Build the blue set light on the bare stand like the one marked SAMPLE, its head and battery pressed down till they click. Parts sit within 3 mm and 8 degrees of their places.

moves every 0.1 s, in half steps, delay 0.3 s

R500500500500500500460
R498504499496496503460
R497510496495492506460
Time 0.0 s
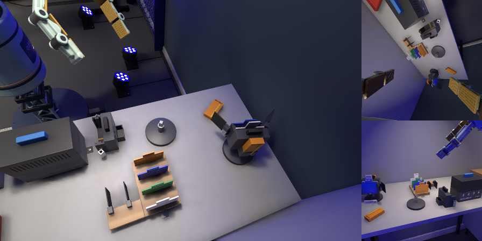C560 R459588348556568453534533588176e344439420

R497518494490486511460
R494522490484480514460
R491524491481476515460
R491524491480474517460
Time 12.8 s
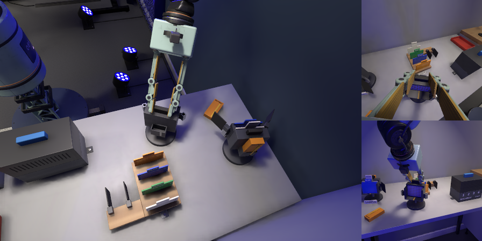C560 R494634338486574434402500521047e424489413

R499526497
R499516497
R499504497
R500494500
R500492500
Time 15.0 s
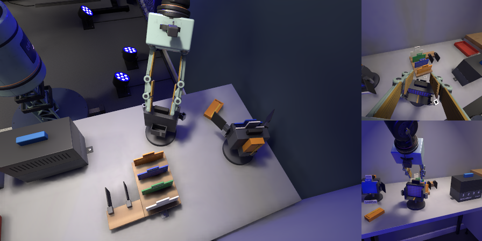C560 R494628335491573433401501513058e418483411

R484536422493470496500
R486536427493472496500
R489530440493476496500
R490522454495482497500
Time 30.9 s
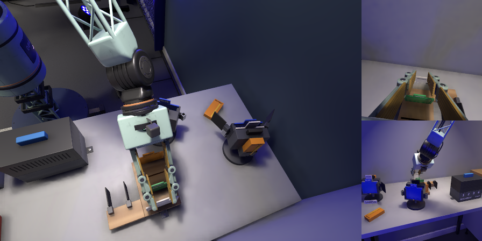C560 R497646273526564427406500466037e415497371

R500486500
R500472500500500500490
R500456500
R500444500500500500500
R498436499
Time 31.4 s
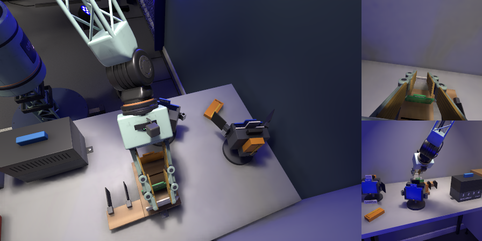C560 R497645273526564427406500466037e415497372

R498434499
R500446500
R500462500
R500482500
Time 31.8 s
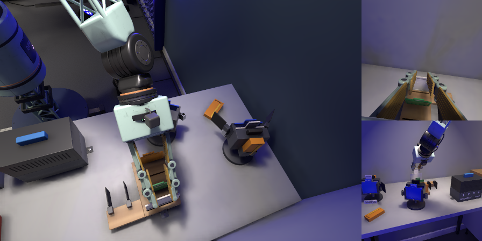C560 R497633273527563427406500466037e410490375

R501494498
hold
hold
R502480501
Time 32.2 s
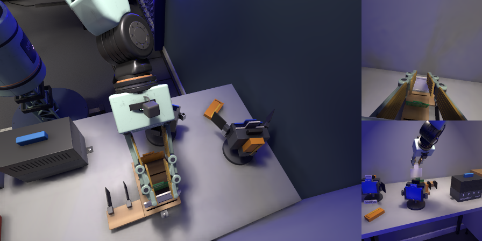C560 R497625273526564428406500466037e406485377

R501458503
R498432512500502500500
R498418526502506501500
R499416549502512501500
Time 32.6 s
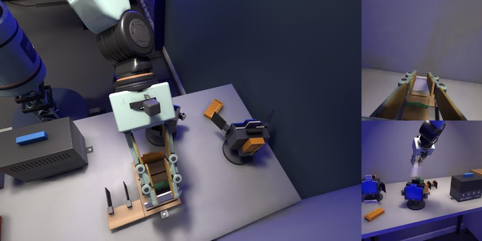C560 R498623272526563427406500466037e406484377

R499428572500518500500
R499450588499522502500
R498468598498524504500
R499486606499524502500
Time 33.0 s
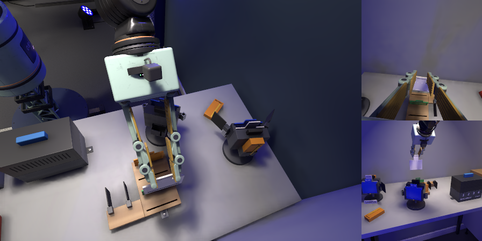C560 R497605280523564427404501471037e400475385

R497496609499526502500
R497500609501526503500
R500502608501526503500
R498502607501526503500
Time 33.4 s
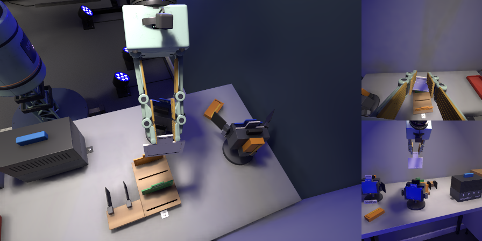C560 R497598302511563423401501487037e401471399

R498504607501526503500
R497508609501526503500
R496516602501526503500
R498538578501520503500
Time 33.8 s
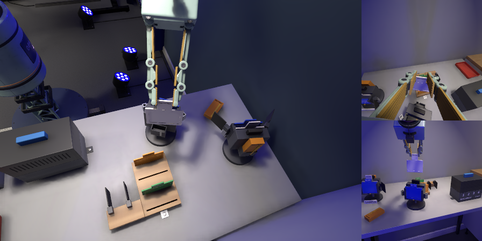C560 R496598325497563423400501504037e407472412

R500562547502514501500
R501566519
R499552506
R497528501
